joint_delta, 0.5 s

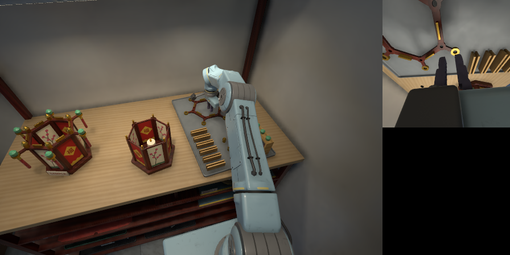R joints 16 68 13 48 -35 78 52, 746 -131 100, 0 0 -100, -98 -20 0, 16. Torso joints 579. Base. Camera 18 164 747, 67 -18 -72, -25 -97 0

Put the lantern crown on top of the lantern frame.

R496609475335500561504500
